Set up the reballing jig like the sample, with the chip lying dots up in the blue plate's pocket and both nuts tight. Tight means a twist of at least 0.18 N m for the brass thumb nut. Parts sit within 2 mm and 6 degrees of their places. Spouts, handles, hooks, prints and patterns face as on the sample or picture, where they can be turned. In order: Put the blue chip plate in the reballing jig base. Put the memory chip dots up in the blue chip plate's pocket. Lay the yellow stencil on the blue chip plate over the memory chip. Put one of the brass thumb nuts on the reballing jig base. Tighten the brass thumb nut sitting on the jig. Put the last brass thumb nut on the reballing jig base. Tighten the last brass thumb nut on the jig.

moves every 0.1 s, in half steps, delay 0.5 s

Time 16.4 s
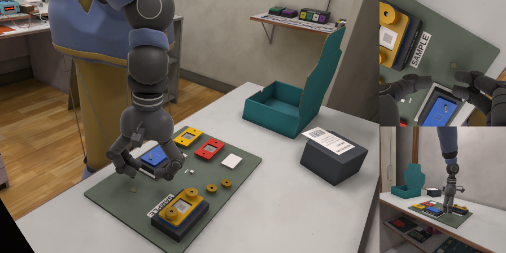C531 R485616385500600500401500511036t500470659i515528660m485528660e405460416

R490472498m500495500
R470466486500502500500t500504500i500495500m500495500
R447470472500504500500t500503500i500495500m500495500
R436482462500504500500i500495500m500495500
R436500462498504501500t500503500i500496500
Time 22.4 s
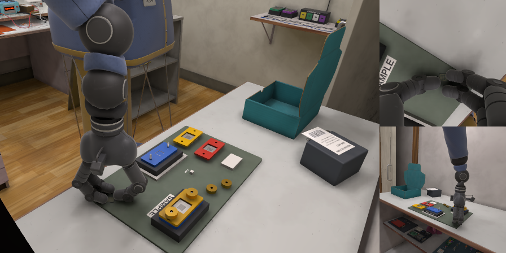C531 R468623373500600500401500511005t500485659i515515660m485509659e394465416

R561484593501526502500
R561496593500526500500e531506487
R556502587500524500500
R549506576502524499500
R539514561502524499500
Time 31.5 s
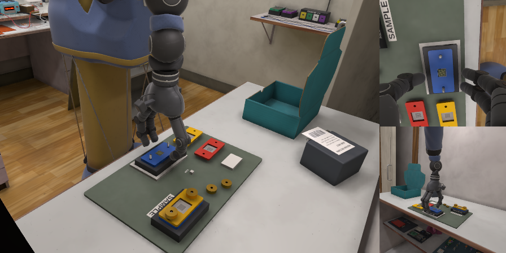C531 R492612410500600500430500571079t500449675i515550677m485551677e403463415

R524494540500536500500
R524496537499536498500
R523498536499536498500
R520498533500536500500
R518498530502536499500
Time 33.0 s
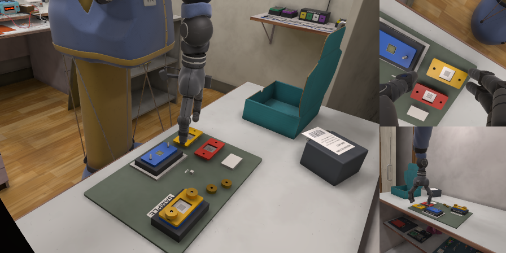C531 R508610434499600500523500597099t500438677i515560678m485560678e423461414

R501498504500514500500
hold
R497498503
hold
hold
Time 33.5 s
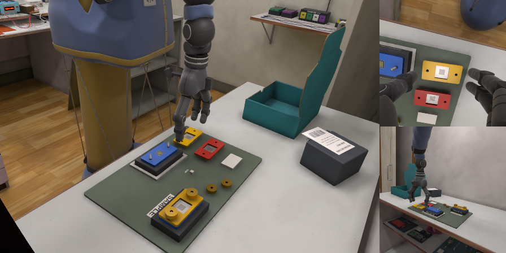C531 R510611436500600500549500587099t500438677i515560678m485560678e424462413

hold
R500506503
R500516503
R498524501
R498526501
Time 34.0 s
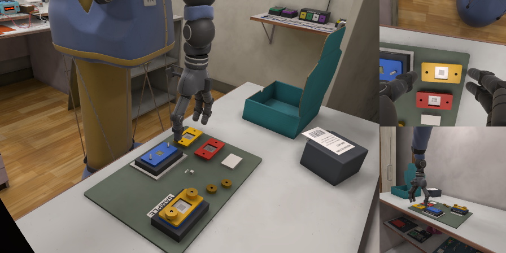C531 R510611436500600500552500585099t500438677i515560678m485560678e424462413

R500520503
R500512503
R500504503
hold
hold
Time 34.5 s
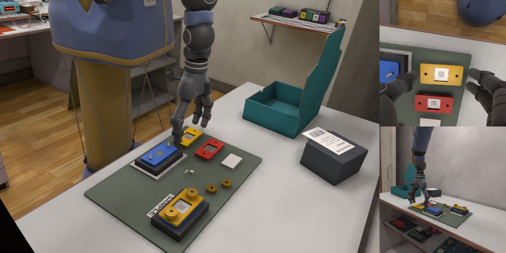C531 R510616436500600500552500585099t500438677i515560678m485560678e427465411

hold
Rt500507500i500494500m500494500
hold
Rt500505500i500499500
R498498501t500498500i500498501m500499501
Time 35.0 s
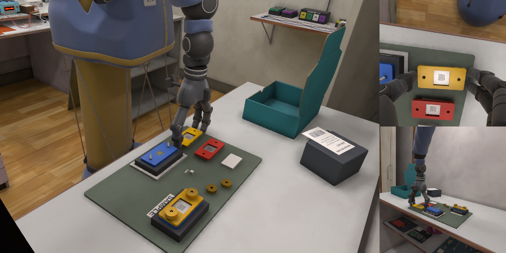C531 R510618436500600500552500585099t500438677i515560678m485560678e428466411

Rt500501500i500496500m500496500
Rt500502500i500495500m500495500
R498492501t500503500
R498480501
R496462498t500505500i500496500m500494500
R491442492500502500500t500506500i500495500
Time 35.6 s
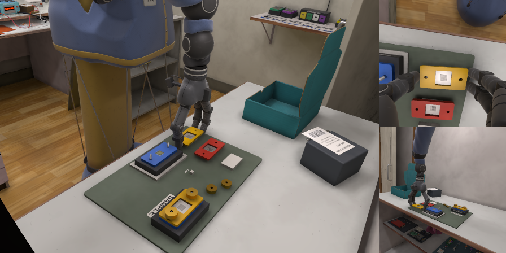C531 R510618436500600501552499585094t500442677i515559678m485558678e427466411

R479434476500504500500t500507499m500494500
R464440452498504501500i500495500m500494500
R453458433498504501500t500507500m500493500
R447480426i500494500
R447496426498504501500
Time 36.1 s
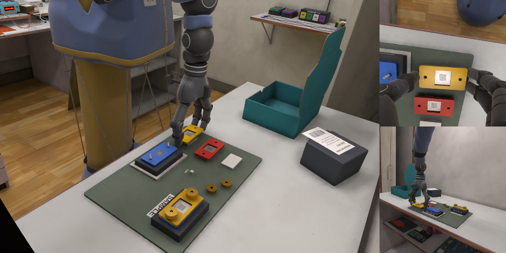C531 R509613435500600500553500585091t500443677i515557678m485556678e422463412

R452504435498504501500
R464510449498504501500
R473516462
R483520477498502501500
R491518492498502501500
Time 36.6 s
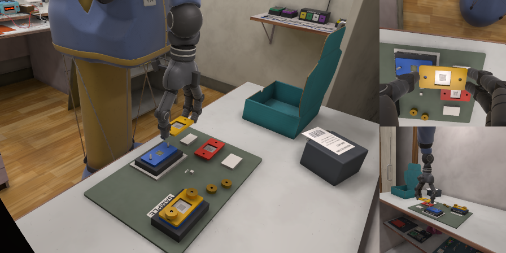C531 R498603420501600501555499584091t500443677i515556678m485556678e400466414

R497512500
hold
hold
hold
hold
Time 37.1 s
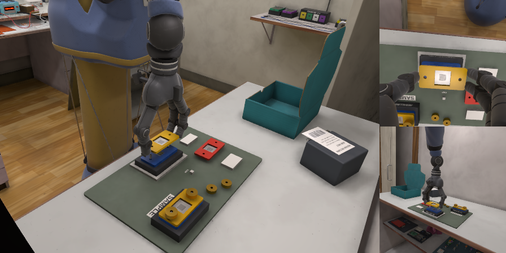C531 R491607408501600501557499582091t500443677i515556678m485555678e394471412

R501500502
R501504502
R498506501
R497508503
R500508503
R500508503
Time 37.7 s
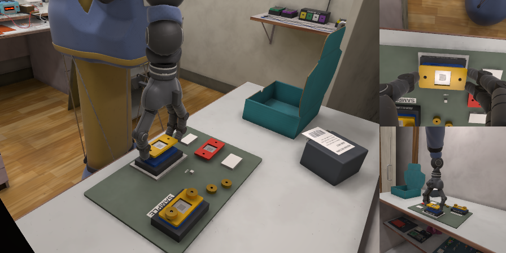C531 R491609408500600500558500582091t500443677i515556678m485555678e395472412

R500506503
R500506503
R500508503
R500506503
hold
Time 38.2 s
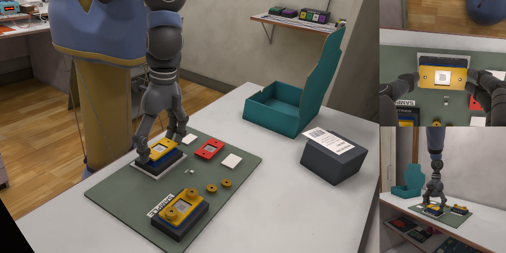C531 R491611408500600500558500582091t500443677i515556678m485555678e395473411

hold
Rt500506500i500497500m500496500
R500496503t500502500i500499500m500499500
R500488503t500499500i500501500m500501500
R500482503t500498500i500502500m500502500
